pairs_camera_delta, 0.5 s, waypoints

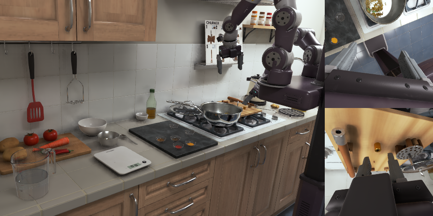R 565 -40 1981, -52 72 46, -46 22 -86, 40. L 334 -194 1445, 12 83 54, 97 -21 10, 94. Base. Camera 603, 6 -96 -29

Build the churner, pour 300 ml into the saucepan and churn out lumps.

R: position x=-5 y=+22 z=+9 rotation rx=+0.1 ry=+0.1 rz=+0.0 | L: position x=-1 y=+0 z=+1 | base forward=+0 left=+0 turn_left=+0.0
